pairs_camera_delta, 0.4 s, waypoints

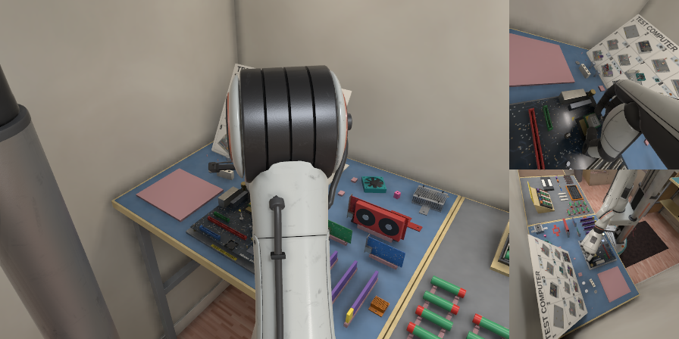R 10 93 1011, 4 83 56, -2 -56 83, 20, tips 24 38 155, 24 96 156, 9 62 98, -14 59 87, -30 57 79. Base. Camera 667, -4 -83 -56

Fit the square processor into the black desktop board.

position x=-5 y=+5 z=-9 rotation rx=-0.1 ry=-2.5 rz=-1.3 grip=-15 thumb thumb_x=+1 thumb_y=+6 thumb_z=-2 index index_x=+1 index_y=-5 index_z=-2 middle middle_x=+0 middle_y=+0 middle_z=-6 ring ring_x=+0 ring_y=+2 ring_z=-6 little little_x=+1 little_y=+2 little_z=-5 | base forward=+0 left=+0 turn_left=+0.0
